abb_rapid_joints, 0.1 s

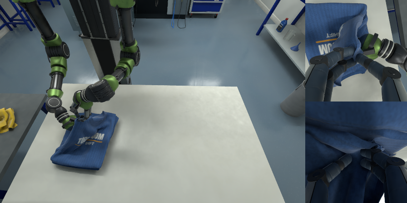R joints -13 -8 86 59 -37 164, 436 26 879, -7 73 -68, -98 -17 -8, 15, tips 0 -17 146, 12 16 147, -12 15 146. L joints -7 -7 117 62 -92 87, 445 27 1042, 27 -41 -87, -29 -90 33, 0, tips 0 7 143, 12 -11 146, -12 -6 146. Torso joints 768. Base. Camera 766 426 1677, -58 -6 -81, -11 99 0
T_ROB_R: MoveAbsJ [-13.4,-8.4,86.3,59.3,-36.8,163.8], vmax, fine, tool0;
T_ROB_R: g_MoveTo 15.0;
T_ROB_R: Set_thumb [0.0,-16.7,146.0];
T_ROB_R: Set_index [11.5,15.8,146.8];
T_ROB_R: Set_middle [-11.5,14.9,146.5];
T_ROB_L: MoveAbsJ [-7.0,-7.3,117.0,61.7,-91.9,87.0], vmax, fine, tool0;
T_ROB_L: g_MoveTo 0.0;
T_ROB_L: Set_thumb [0.0,7.5,143.4];
T_ROB_L: Set_index [11.5,-11.3,145.6];
T_ROB_L: Set_middle [-11.5,-5.7,146.0];
Set_torso [768.1];
Set_base [0.0,0.0,0.0];

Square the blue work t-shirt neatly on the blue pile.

T_ROB_R: MoveAbsJ [-13.3,-6.3,84.2,58.7,-40.0,165.2], vmax, fine, tool0;
T_ROB_R: Set_thumb [0.0,-16.6,146.0];
T_ROB_R: Set_index [11.5,16.0,146.9];
T_ROB_R: Set_middle [-11.5,15.3,146.6];
T_ROB_L: MoveAbsJ [-7.5,-7.8,115.8,61.8,-90.8,86.1], vmax, fine, tool0;
T_ROB_L: Set_thumb [0.0,-7.0,136.6];
T_ROB_L: Set_index [11.5,0.0,141.0];
T_ROB_L: Set_middle [-11.5,7.1,139.8];
Set_base [0.1,0.0,0.0];
